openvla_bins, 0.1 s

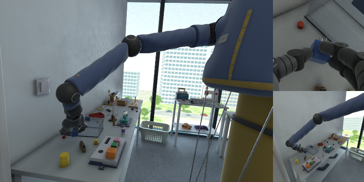R -375 237 776, -34 60 72, 77 -25 58, 18, tips 0 -21 175, 15 9 173, -15 29 179. Base. Camera 464, 7 -99 -15

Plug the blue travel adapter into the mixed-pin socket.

129 128 128 127 129 129 5 128 127 129 128 128 128 128 128 128 128 128 128
